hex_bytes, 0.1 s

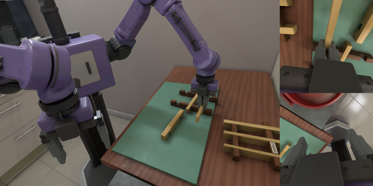R -172 283 246, 0 100 0, -96 1 -29, 94. L 214 434 548, 0 100 -1, -85 0 53, 10. Base. Camera 520, -7 52 85, 99 14 0

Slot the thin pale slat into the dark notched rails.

8008008008008008000006FA8018138007FA831FF9800800800
